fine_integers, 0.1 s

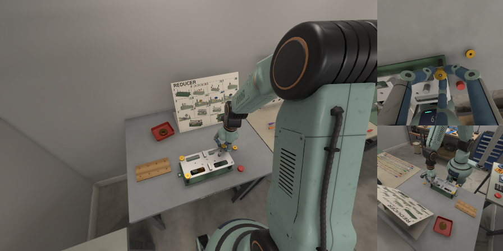R 416 -49 84, 0 1 -100, -54 -84 0, 21, tips 0 -19 147, 18 7 146, -11 14 146. Base. Camera 45 197 715, 65 -11 -76, -17 -99 0
41572,-4886,8427,-30113,8801,58,2135,0,-1865,14736,1831,692,14626,-1128,1377,14646,0,0,0

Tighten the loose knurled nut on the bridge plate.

41611,-4901,8418,-30097,8882,58,2906,0,-2365,14736,2231,892,14626,-1628,1577,14646,-19,1,0
